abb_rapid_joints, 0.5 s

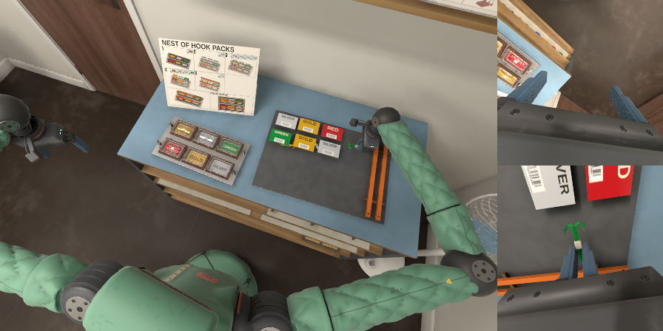R joints 115 68 -117 96 98 -85 117, 762 -558 66, 1 0 -100, 100 -4 1, 10. L joints 127 87 -90 130 116 -115 68, 445 469 292, 0 0 -100, -34 94 0, 110. Torso joints 465. Base. Camera 214 -148 1000, 37 5 -93, 17 -99 2
T_ROB_R: MoveAbsJ [114.7,68.3,-117.1,95.5,98.1,-84.7,117.0], vmax, fine, tool0;
T_ROB_R: g_MoveTo 9.7;
T_ROB_L: MoveAbsJ [126.5,87.3,-90.3,130.1,116.1,-115.4,68.5], vmax, fine, tool0;
T_ROB_L: g_MoveTo 110.0;
Set_torso [464.9];
Set_base [0.0,0.0,0.0];

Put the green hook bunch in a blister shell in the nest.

T_ROB_R: MoveAbsJ [116.3,64.6,-115.1,102.3,100.2,-86.5,98.2], vmax, fine, tool0;
T_ROB_R: g_MoveTo 8.4;
